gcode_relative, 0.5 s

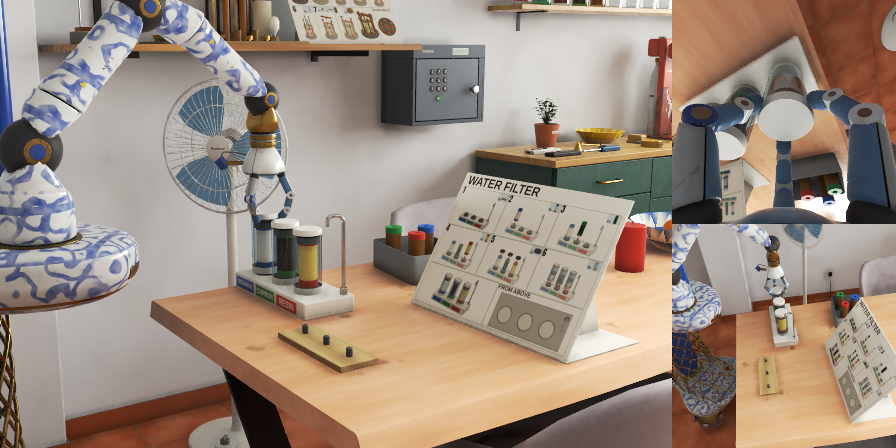R 445 300 168, 0 -1 -100, 39 92 -1, 52, tips 0 -32 146, 31 16 146, -30 17 146. Base. Camera 670 -1497 519, -4 98 -20, 100 4 0

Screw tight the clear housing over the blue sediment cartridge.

G91 G1 X-1.2 Y1.3 Z-0.5 A0.4 B0.1 C-63.3 S37.6
M100 (index) 1.1 1.3 0.0
M100 (middle) 0.2 1.2 0.1
